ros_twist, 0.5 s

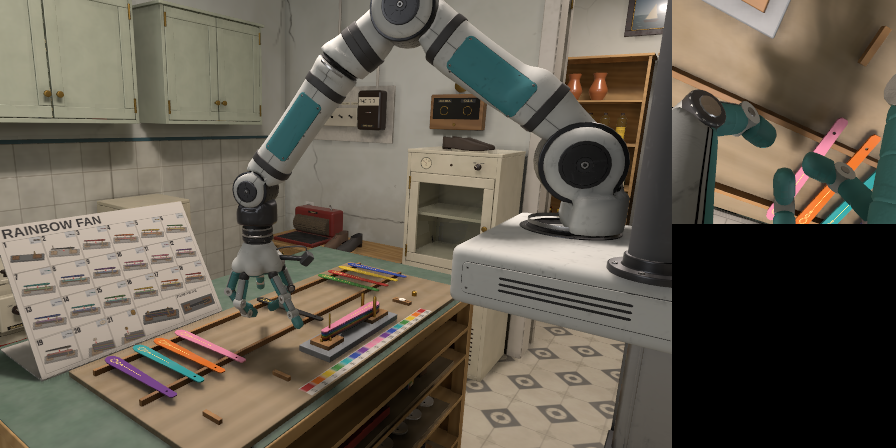R 577 166 97, -1 -2 -100, 46 89 -2, 30, tips 0 -23 133, 113 -37 129, 13 18 132, -13 19 133, -113 -37 129. Base. Camera -70 803 480, 58 -79 -21, -81 -59 2

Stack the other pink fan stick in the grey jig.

twist: {linear: {x: 0.085, y: 0.123, z: -0.109}, angular: {x: 0.03, y: 0.00, z: 0.90}}
gripper: {position: 0.030}
thumb: {thumb_x: 0.000, thumb_y: 0.000, thumb_z: 0.000}
index: {index_x: 0.000, index_y: 0.000, index_z: 0.000}
middle: {middle_x: 0.000, middle_y: 0.000, middle_z: 0.000}
ring: {ring_x: 0.000, ring_y: 0.000, ring_z: 0.000}
little: {little_x: 0.000, little_y: 0.000, little_z: 0.000}
cmd_vel: {linear: {x: 0.000, y: 0.000}, angular: {z: 0.000}}
